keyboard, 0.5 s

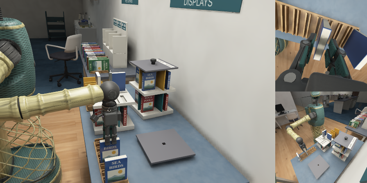R -105 574 799, 0 100 0, 31 0 -95, 34. Base. Camera 725, 1 39 92, 100 -4 0

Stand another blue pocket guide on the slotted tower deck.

> f10 x34
